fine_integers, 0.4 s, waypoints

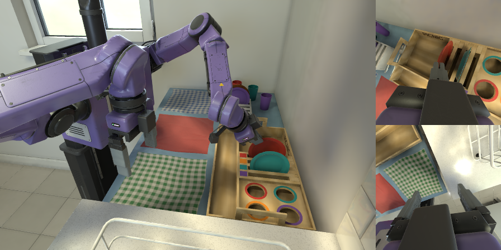R 348 -260 1067, 0 0 -100, 0 -100 0, 94. L 566 64 951, 42 55 -73, 45 -82 -35, 3. Base. Camera 621 -588 1405, -35 77 -54, 92 40 -2
34826,-25981,106653,31415,29,11,9400,56636,6394,95080,-24904,-4760,-7490,260,0,0,0

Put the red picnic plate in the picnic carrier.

34811,-25964,106661,31416,35,8,9400,56645,6376,94286,-24900,-4753,-7497,6,-1,-2,-3
